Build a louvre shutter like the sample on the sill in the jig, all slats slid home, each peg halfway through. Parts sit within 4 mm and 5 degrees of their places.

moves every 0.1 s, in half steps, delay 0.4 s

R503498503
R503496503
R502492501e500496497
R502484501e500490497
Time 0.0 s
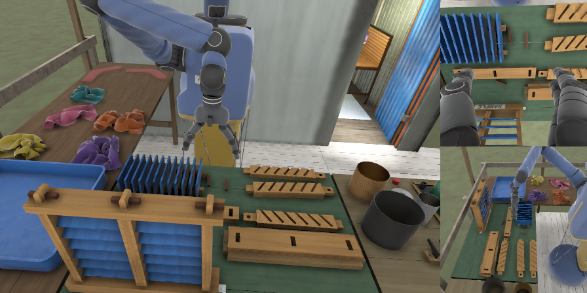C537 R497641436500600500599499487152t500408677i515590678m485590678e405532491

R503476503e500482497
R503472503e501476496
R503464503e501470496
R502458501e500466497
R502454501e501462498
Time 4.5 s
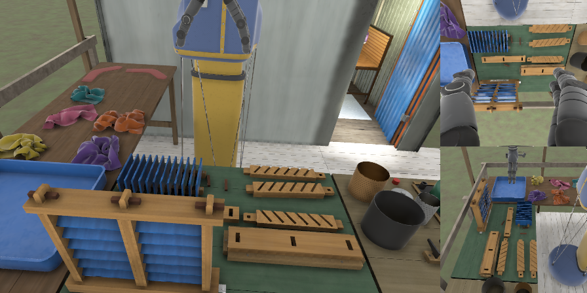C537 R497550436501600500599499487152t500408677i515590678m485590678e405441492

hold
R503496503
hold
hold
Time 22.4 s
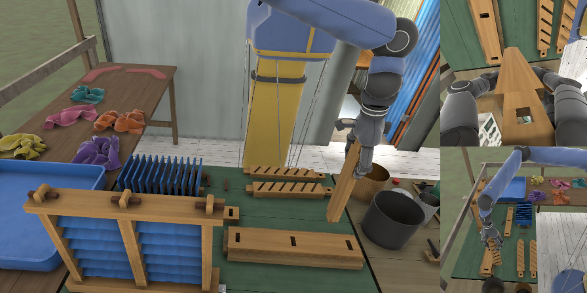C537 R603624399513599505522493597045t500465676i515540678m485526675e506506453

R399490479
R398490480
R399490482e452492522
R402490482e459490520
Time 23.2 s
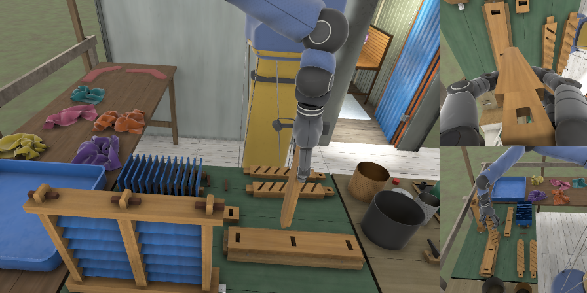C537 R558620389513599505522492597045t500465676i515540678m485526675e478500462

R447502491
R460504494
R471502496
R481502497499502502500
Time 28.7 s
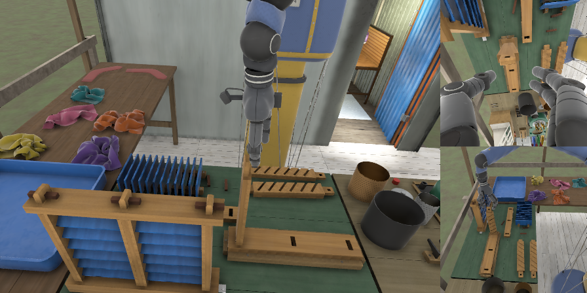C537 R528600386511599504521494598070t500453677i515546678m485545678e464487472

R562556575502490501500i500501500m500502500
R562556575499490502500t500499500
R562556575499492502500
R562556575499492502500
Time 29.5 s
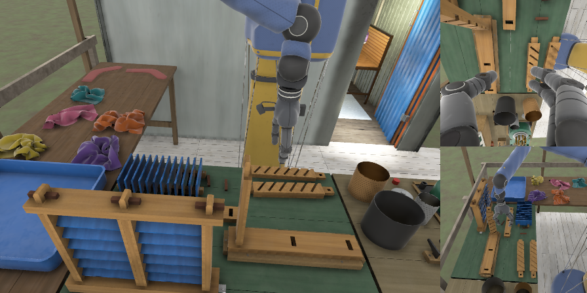C537 R553624417506600503508496600065t500455676i515543678m485543678e464497470

R559558572499492502500
R559560572499492502500e542544476
R559562569499492502500e545544475
R559564569499490502500e553548475
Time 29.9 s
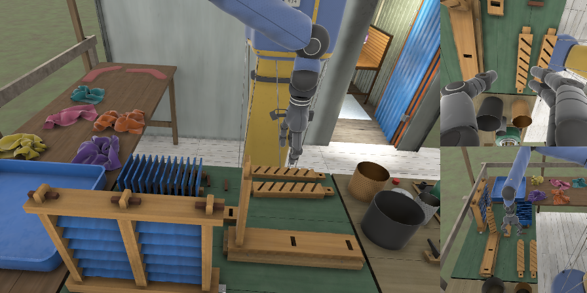C537 R566638433504600503501497600066t500455676i515543678m485543678e471504465

R558566571499492502500
R557566568499492502500
R555568568499492502500
R553568564499492502500
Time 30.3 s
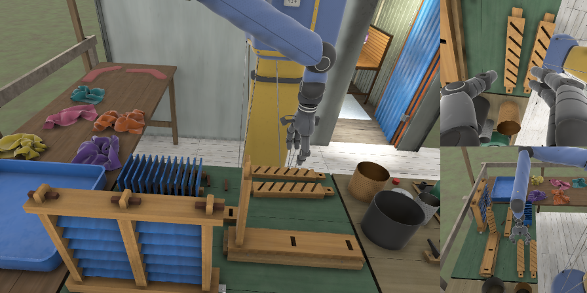C537 R578652448503600502494498600066t500455676i515543678m485543678e481513460

R551570563499494502500e561566487
R544568554499496502500e553560490
R533562542499496502500e541554496
R522554524e523548501
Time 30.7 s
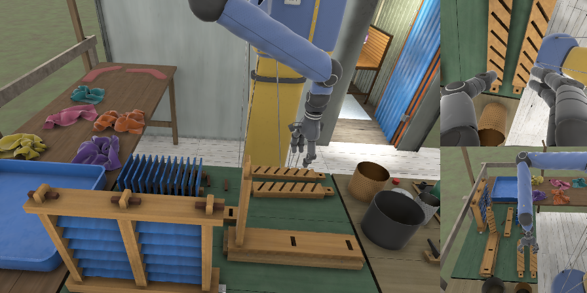C537 R590667463501600502488498599066t500455676i515543678m485543678e495526455

R512546513e510540504
R505526507e500522503
Re496508502
hold
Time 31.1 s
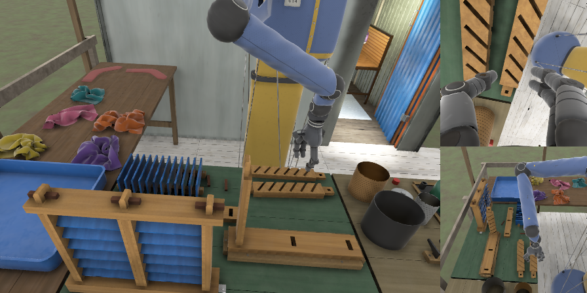C537 R598682473500600501485498599066t500455676i515543678m485543678e507539453

hold
hold
hold
R501498498
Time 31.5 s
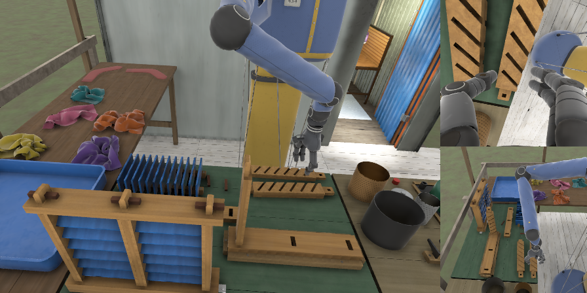C537 R598687474500600501485499599066t500455676i515543678m485543678e510545453

hold
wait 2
R505516497
R509534489501500498500
R507542492
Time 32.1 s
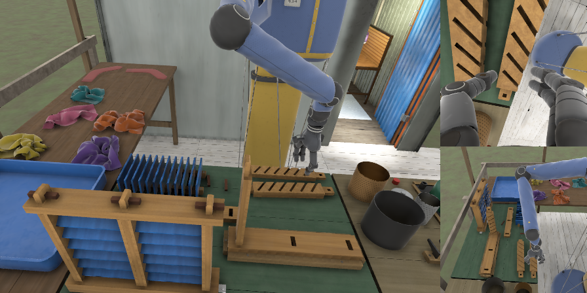C537 R598687473500600501485499599066t500455676i515543678m485543678e509544453

R503540497
R503532503e505520504
R502522501
R503510503
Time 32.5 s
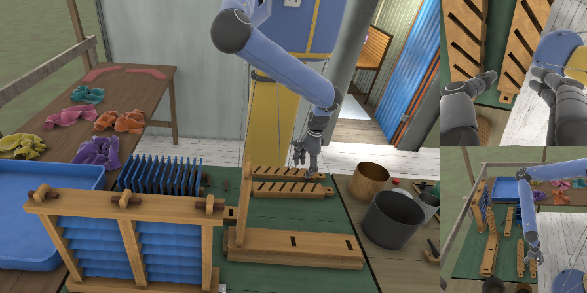C537 R599692472500600502485498599066t500455676i515543678m485543678e510547454

hold
R502502501t500505500i500500501m500495500
R502502501500500500500i500500501
Ri500499500
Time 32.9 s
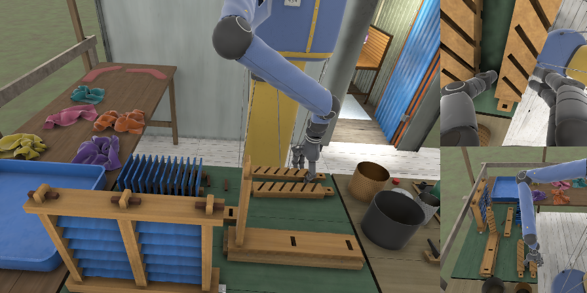C537 R599698472500600502485498599066t500455676i515545678m485543678e511552455

Rt500505500i500499499m500495500
Rm500501500
Rm500501500
Rt500505500
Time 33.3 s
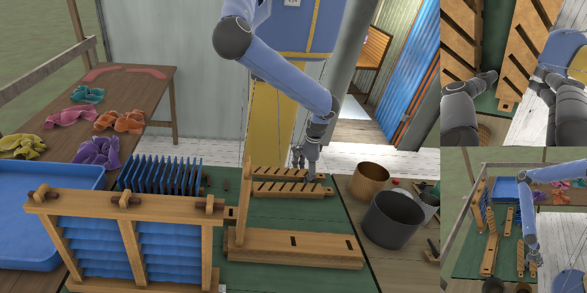C537 R599698471501600501485499599064t500457676i515546679m485540678e511552455

hold
Rt500505500
Rt500503500i500498500m500498500
Rt500509498i500493499m500493499
Rt500515497i500489499m500489498
R500490506503500503500t500517496i500488499m500488498
R499470504502500507500t500517497i500488499m500489498
R497446503504500511500t500516496i500487498m500488497
R496426502504500514500m500488498
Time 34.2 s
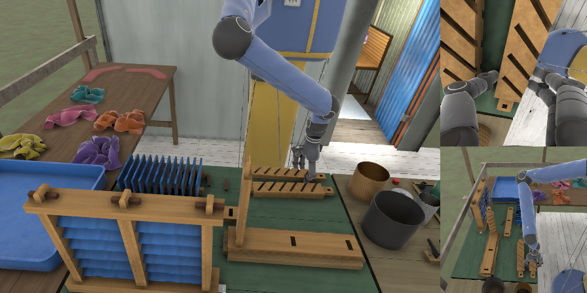C537 R599698471501600501485500599059t500460676i515544678m485538678e511552455

R492412501503500518500e536432483
R482404503503500521500e543424484
R472400502503500524500e537422487
R463400503505500525500e532424491
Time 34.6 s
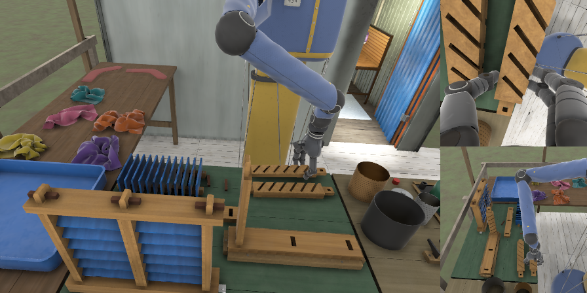C537 R598691472496600502485497599056t500461676i515543678m485537678e513548453

R455404503505500525500t500515497i500491499m500485497e525426493
R446410504505500525500t500516497m500481496
R441414504505500525500e524412500
R435422505503502524500t500514497i500496500m500481496e541382504
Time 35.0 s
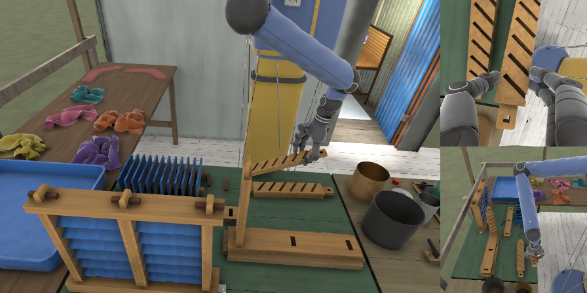C537 R593671472481598504486494599053t500463676i515538677m485539678e520533451

R429428505503502524500e533394508
R422434504503500527500e512430508
R415442506503500521500e477452509
R410450507502502510500e440456514
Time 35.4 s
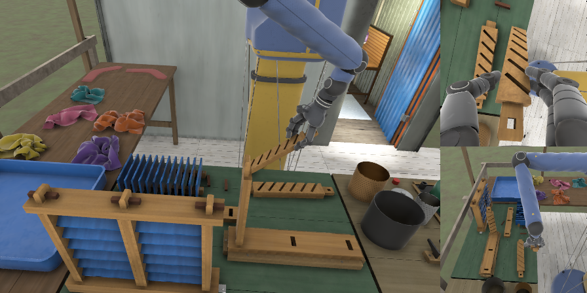C537 R580652472466594506487489599049t500465676i515532676m485540679e523515450

R413460506503502497500
R424472508502500486500
R433482508500500479500
R438488507500500476500
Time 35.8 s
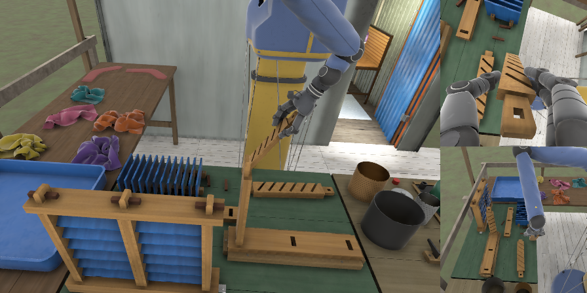C537 R562639473453588507489487599047t500465676i515529676m485540679e524497452

R441492504500500476500
R442496506500500476500e356498566
R444498507498500477500
R445500505498502477500
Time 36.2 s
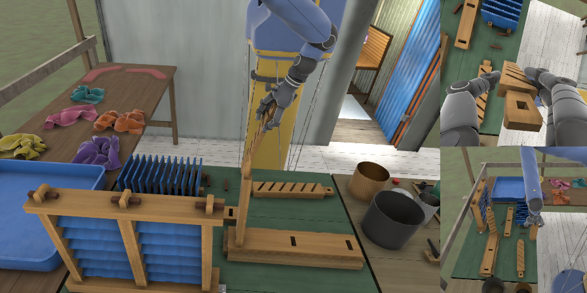C537 R546634474464593507488488599047t500465676i515529676m485540679e498490458

R459510504499504483500
R475522505501504490500
R493530502500506497500e471542512
R504534501500506500500e476560503
